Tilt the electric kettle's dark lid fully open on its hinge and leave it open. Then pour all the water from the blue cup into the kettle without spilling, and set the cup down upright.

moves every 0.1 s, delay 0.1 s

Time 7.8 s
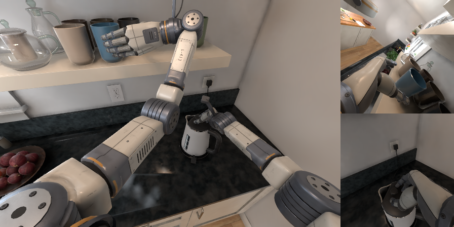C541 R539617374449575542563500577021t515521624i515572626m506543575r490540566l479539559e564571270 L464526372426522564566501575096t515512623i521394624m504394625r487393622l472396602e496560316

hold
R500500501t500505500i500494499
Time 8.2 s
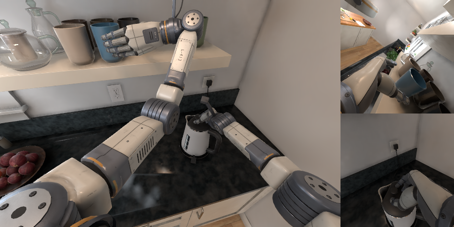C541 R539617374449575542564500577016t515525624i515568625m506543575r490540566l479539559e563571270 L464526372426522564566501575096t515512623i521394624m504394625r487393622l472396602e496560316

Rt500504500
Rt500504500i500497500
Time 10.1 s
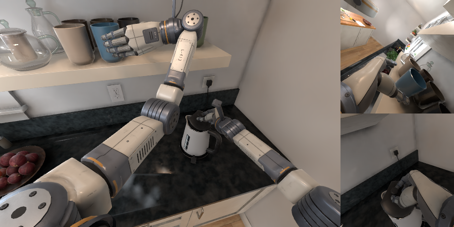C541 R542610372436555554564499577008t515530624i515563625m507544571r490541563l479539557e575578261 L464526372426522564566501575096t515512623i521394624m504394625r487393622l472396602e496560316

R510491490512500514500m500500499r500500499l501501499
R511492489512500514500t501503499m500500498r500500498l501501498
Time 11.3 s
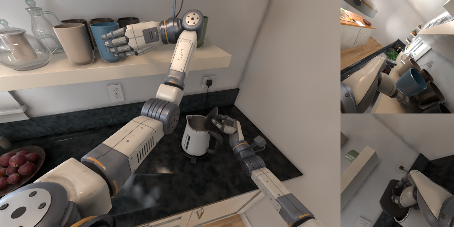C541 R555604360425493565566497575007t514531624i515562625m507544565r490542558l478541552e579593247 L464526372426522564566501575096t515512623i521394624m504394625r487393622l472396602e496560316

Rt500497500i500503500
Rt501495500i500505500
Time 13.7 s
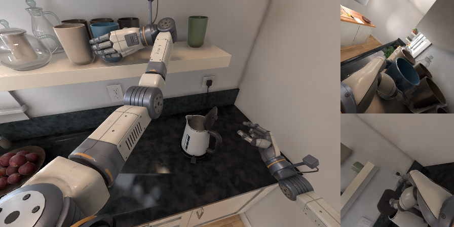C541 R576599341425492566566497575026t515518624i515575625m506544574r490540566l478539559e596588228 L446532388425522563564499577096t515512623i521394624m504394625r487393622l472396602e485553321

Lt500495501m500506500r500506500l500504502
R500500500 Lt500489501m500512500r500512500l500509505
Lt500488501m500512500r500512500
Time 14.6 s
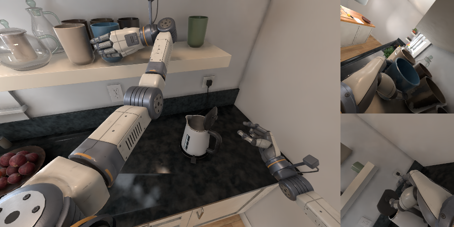C541 R576598341425492566566497575026t515518624i515575625m506544574r490540566l478539559e596588228 L447532388426522563564500576085t515500625i521398625m504404625r487403621l473403606e485553321

Lt501472499i500511503m500510500r500506501l500501501
hold
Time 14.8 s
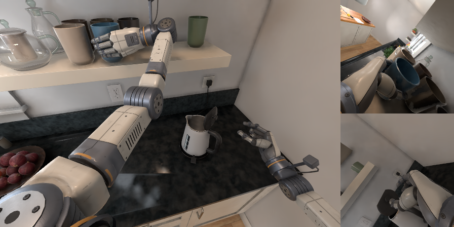C541 R576599341425492566566497575026t515518624i515575625m506544574r490540566l478539559e596588228 L447532388426522563564500576084t515500625i521398626m504404625r487403621l473404607e485553321

hold
L500497500r501505501
L500493500
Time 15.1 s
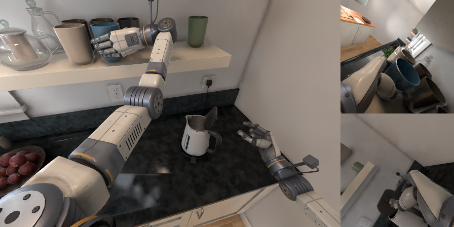C541 R576598341425492566566497575026t515518624i515575625m506544574r490540566l478539559e596588228 L447532388425522563564500577084t515500625i521398626m504404625r487403622l473405607e485552321

L502486498500501500500
L505480495500502500500
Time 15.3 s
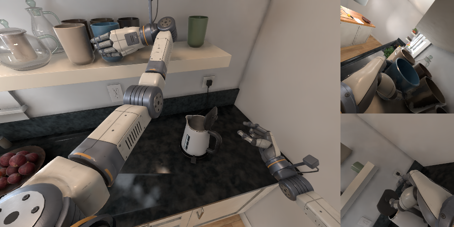C541 R576599340425492566566497575026t515518624i515575625m506544574r490540566l478539559e596588227 L447531388426523563564500576084t514501624i521399626m504404625r487403622l473405607e485551320

L512476489500506500500
L519476483501509500500
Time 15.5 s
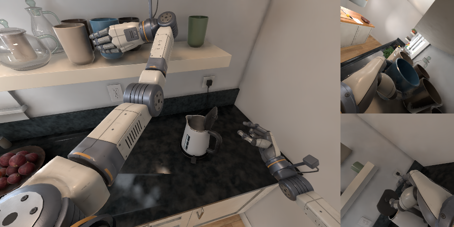C541 R576598341425492566566497575026t515518624i515575625m506544574r490540566l478539559e596588227 L448526387427523565566500575084t514501624i521399626m504404625r487403622l473405607e487551320

L526481477501512500500e520524489
L530486473500515500500
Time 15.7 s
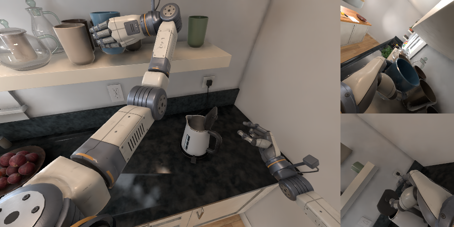C541 R576598341425492566566497575026t515518624i515575625m506544574r490540566l478539559e596588227 L453521383433523570572499569084t514501624i521399626m504404625r487403622l473405607e491556318

L533496470500517500500t504471500r500504500
L533507471501517501500
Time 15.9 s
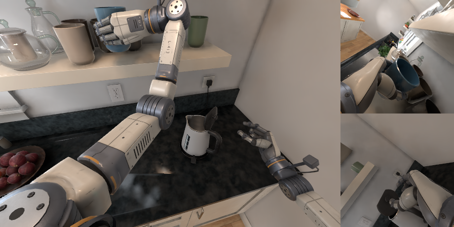C541 R576599341425492566566497575026t515518624i515575625m506544574r490540566l478539559e596588227 L461519378442523578580499560084t514501624i521399626m504404625r487403622l473405607e496563315

L533518472501517501500e508539483
L532524474501517500500e500538485
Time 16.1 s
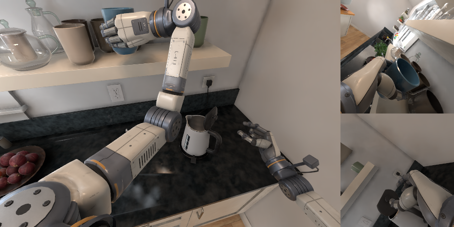C541 R576599341425492565566497575026t515518624i515575625m506544574r490540566l478539559e596588228 L468522372453523585588500548084t514501625i521399626m504404625r487403621l473405607e498571311

L531528477500517500500e496537484
L530529481500516501500e493534484
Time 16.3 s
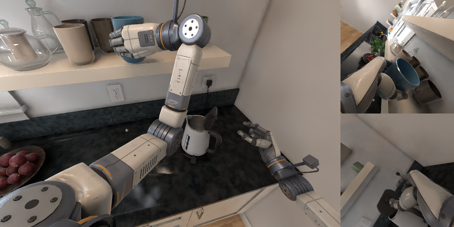C541 R576599341425492565566497575026t515518624i515575625m506544574r490540566l478539559e596588227 L476528366465522591593499536084t515501625i521399626m503405625r487403621l473405607e498580307

L529532486500517502500e489534483
L526534492500517502500e486533482
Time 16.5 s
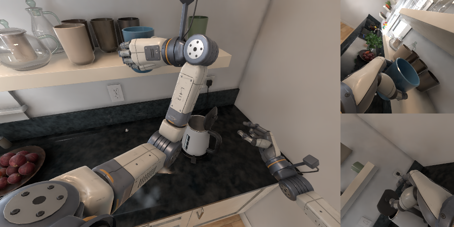C541 R576599341425492566566497575026t515518624i515575625m506544574r490540566l478539559e596588228 L483535362477522595597501524084t515501625i521399626m503405625r487403621l473405607e495587303

L523537498500517503500t504471499i499511502r500505501e484533480
L522539504499517504500e481532478
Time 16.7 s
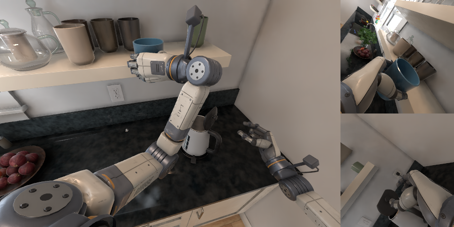C541 R576599341425492566566497575026t515518624i515575625m506544574r490540566l478539559e596588228 L489543361489522597599502510084t515501625i521399626m503405625r487403621l473405607e492595299

L519540509499517505500
L517540513500517505500
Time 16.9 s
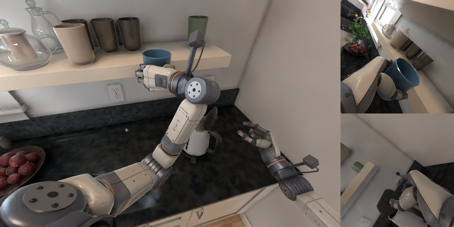C541 R576599341425492566566497575026t515518624i515575625m506544574r490540566l478539559e596588228 L494552362502523597600506497083t516500625i520400626m503404625r487403622l473405607e487601294

L516540516500516505500t501472499i501509502e462518492
L515540517499516505500e456512499
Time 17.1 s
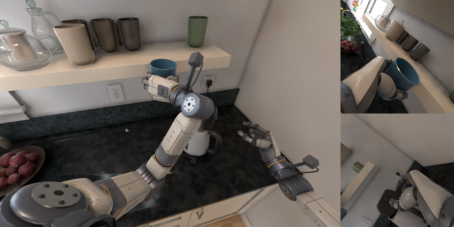C541 R576599341425492566566497575026t515518624i515575625m506544574r490540566l478539559e596588228 L499561366513523596598509484083t517500625i519400626m503404625r487403622l473405607e479606291

L514541518499516505500e461509496
L515540518500516505500t500472499r501505500e468508492
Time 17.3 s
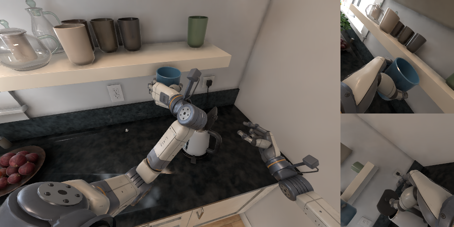C541 R576599341425492566566497575026t515518624i515575625m506544574r490540566l478539559e596588227 L502571369524524594595513472083t516500625i520400626m503404625r487403622l473405607e470608290

L515539518500516506500e472505493
L514538517500515506500e476502496
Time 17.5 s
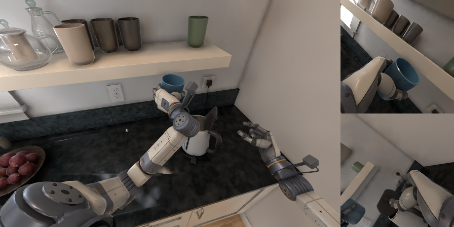C541 R576599341425492566566497575026t515518624i515575625m506544574r490540566l478539559e596588228 L506580373535526590590517460083t516500625i520400626m503404625r487403622l473405607e464609288

L512533516500513505500
L511529514499512504500
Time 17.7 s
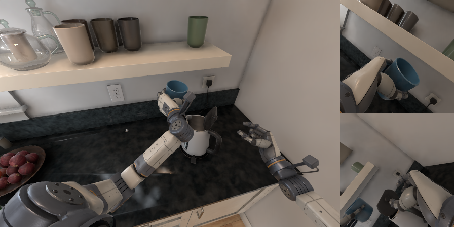C541 R576599341425492566566497575026t515518624i515575625m506544574r490540566l478539559e596588227 L510589377544528586584520450083t515500625i520400626m503404625r487403621l473405607e459609288

L509522511500510503500
L506516509500507503500
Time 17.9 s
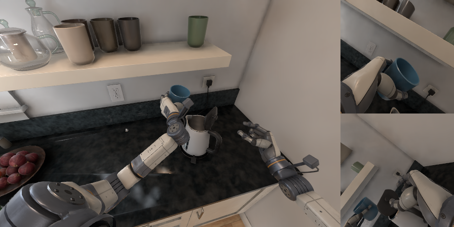C541 R576599341425492566566497575026t515518624i515575625m506544574r490540566l478539559e596588227 L513596379550530581579522443083t515500625i520400626m503404625r487403621l473405607e457609288

L503510506500504502500
L502505504500503501500
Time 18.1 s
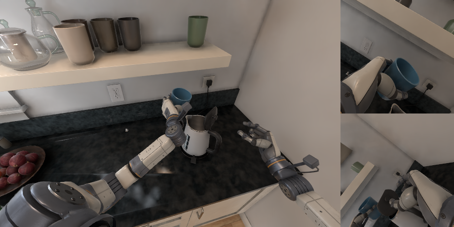C541 R576599341425492566566497575026t515518624i515575625m506544574r490540566l478539559e596588227 L514599381554530579576523439083t515500625i520400626m503404625r487403621l473405607e456609288

L501502501
hold
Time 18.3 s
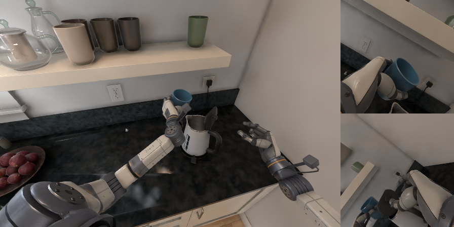C541 R576599341425492566566497575026t515518624i515575625m506544574r490540566l478539559e596588227 L515600382555531578575523438083t515500625i520400626m503404625r487403621l473405607e456609288

Lt500472499i501508502m501510500r501506501
L500498500
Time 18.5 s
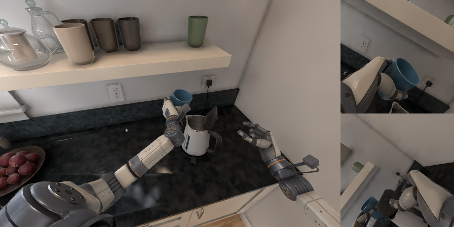C541 R576599341425492566566497575026t515518624i515575625m506544574r490540566l478539559e596588227 L515601381555531578575523438083t515500625i520400626m503404625r487403621l473405607e456609288

hold
L500499499501500502500
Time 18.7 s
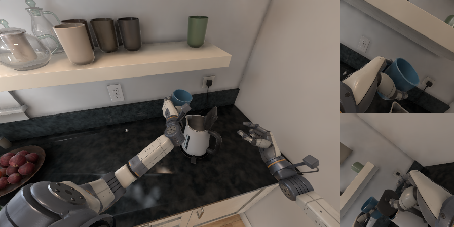C541 R576599341425492566566497575026t515518624i515575625m506544574r490540566l478539559e596588227 L515600382555531578575523438083t514500625i520399626m503404625r487402622l473405607e456609288

L501500499501500504500
L502501499502500506500
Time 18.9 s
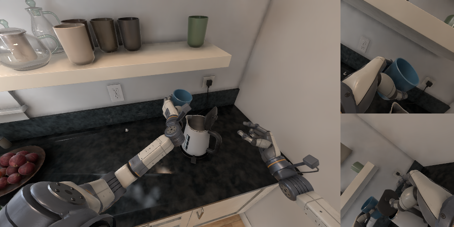C541 R576599341425492566566497575026t515518624i515575625m506544574r490540566l478539559e596588227 L515601381555531578574525438083t514500625i520399626m503404625r487402622l473405607e456609288

L503503498503500509500e499498503
L504508497504500513500
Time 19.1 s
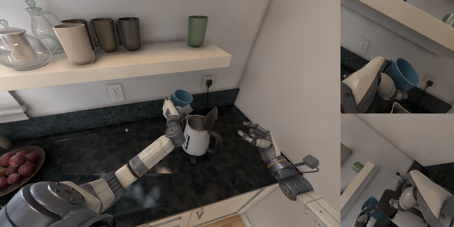C541 R576599341425492566566497575026t515518624i515575625m506544574r490540566l478539559e596588227 L515601381553533578573530438083t514500625i520399626m503404625r487402622l473405607e456608289

L505511497505499516500
L505511497505499517500
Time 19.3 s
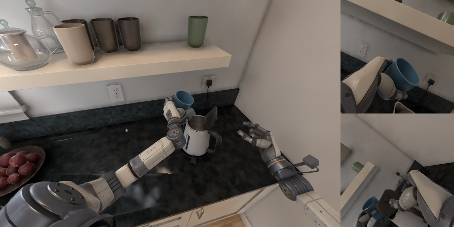C541 R576599341425492566566497575026t515518624i515575625m506544574r490540566l478539559e596588227 L516604381549536580569540440083t514500625i520399626m504404625r487403622l473405607e456608289

L504509498505500517500
L502507499505500517500
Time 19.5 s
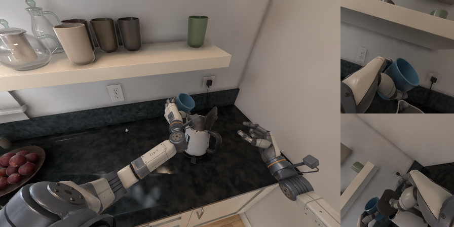C541 R576599341425492566566497575026t515518624i515575625m506544574r490540566l478539559e596588227 L517607380544538581563551442083t514500625i520400626m504404625r487403622l473405607e456608289

L501506499505500516500
L501504499505500515500
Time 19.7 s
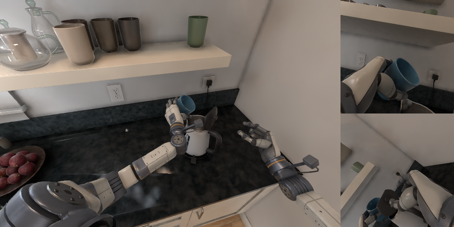C541 R576599341425492566566497575026t515518624i515575625m506544574r490540566l478539559e596588227 L517608380539540583556561444083t514500625i520400626m504404625r487403622l473405607e456608289

L502501498504500514500
L502498498504500512500
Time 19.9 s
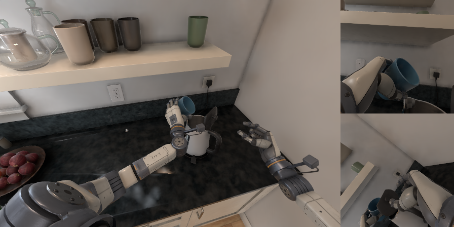C541 R576599341425492566566497575026t515518624i515575625m506544574r490540566l478539559e596588227 L517609380535541584549569446083t514500625i520400626m504404625r487403622l473405607e456608290

L502497499504500511500
L502497499503500510500e499496506
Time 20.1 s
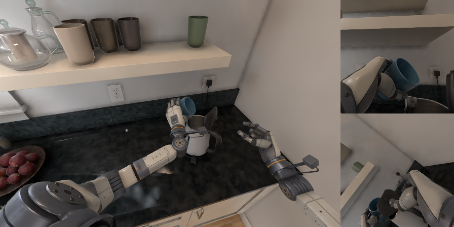C541 R576599341425492566566497575026t515518624i515575625m506544574r490540566l478539559e596588228 L518609380531542585543574448083t515500625i520400626m504404625r487403622l473405607e456608290

L503497499503500510500
L502497499503500510500
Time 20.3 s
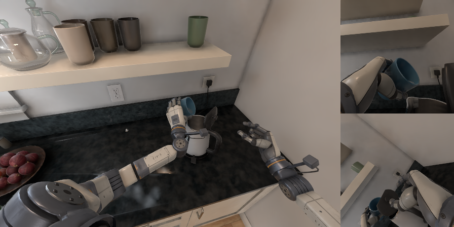C541 R576599341425492566566497575026t515518624i515575625m506544574r490540566l478539559e596588228 L518609380528542586537578450083t515500625i520400626m504404625r487403622l473405607e456607292

L502497498503500510500
L502497498503500510500
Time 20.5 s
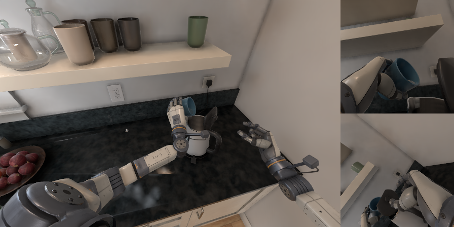C541 R576599341425492566566497575026t515518624i515575625m506544574r490540566l478539559e596588227 L518609380525542587531582452083t515500625i520400626m504404626r487403622l473405607e455606292

L503497499503500510500
L503498499503500509500
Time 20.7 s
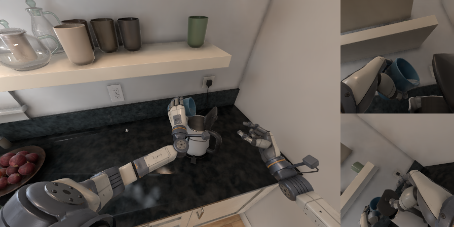C541 R576599341425492566566497575026t515518624i515575625m506544574r490540566l478539559e596588228 L519608380521542588524585454083t515500625i520400626m504404626r487403622l473405607e455606292

L503498499503500509500
L503498499503500510500
